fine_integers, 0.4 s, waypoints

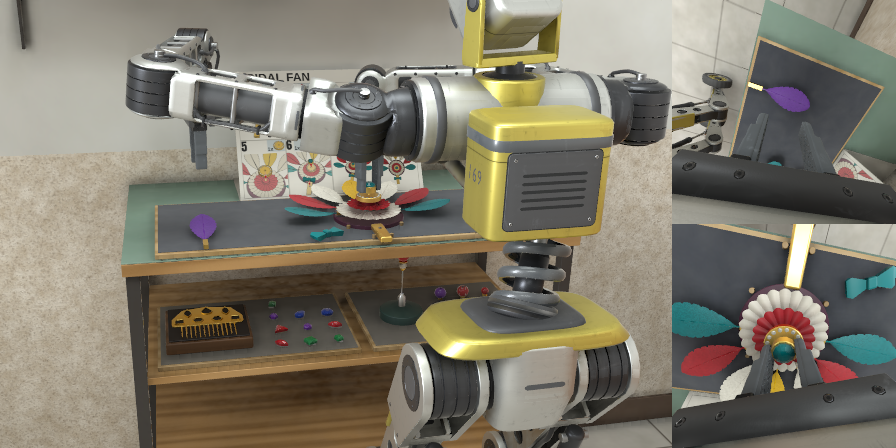R 461 93 83, 0 0 -100, -37 93 0, 27. L 425 432 163, 1 0 -100, 99 10 1, 40. Base. Camera -1064 510 561, 92 -21 -34, -22 -98 1
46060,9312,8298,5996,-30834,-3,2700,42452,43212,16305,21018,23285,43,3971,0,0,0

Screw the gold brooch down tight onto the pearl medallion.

46073,9296,7814,2738,-31295,9,1904,42448,43211,16306,21031,23280,48,3971,-18,1,3
